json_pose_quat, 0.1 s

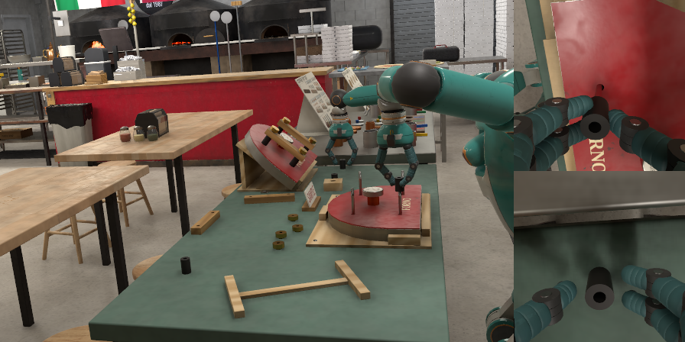R 599 -541 22, 0 0 -100, -100 0 0, 36, tips 0 -27 145, 12 26 147, -12 26 146. L 356 157 127, -4 0 -100, 99 -12 -4, 9, tips 0 13 144, 12 -13 146, -12 -13 146. Base. Camera 267 1682 522, 28 -93 -22, -96 -27 -8
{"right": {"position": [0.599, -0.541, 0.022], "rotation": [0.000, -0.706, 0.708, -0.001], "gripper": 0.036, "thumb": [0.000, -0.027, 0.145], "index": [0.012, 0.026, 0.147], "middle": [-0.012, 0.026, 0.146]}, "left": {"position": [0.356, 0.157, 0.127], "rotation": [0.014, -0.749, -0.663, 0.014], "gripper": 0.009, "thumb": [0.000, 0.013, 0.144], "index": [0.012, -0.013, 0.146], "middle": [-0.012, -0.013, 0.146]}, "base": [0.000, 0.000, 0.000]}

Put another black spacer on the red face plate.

{"right": {"position": [0.598, -0.541, 0.022], "gripper": 0.027, "thumb": [0.000, -0.022, 0.145], "index": [0.012, 0.021, 0.147], "middle": [-0.012, 0.021, 0.146]}, "left": {"position": [0.355, 0.158, 0.119], "gripper": 0.000, "thumb": [0.000, -0.006, 0.135], "index": [0.012, 0.001, 0.139], "middle": [-0.012, 0.003, 0.139]}}
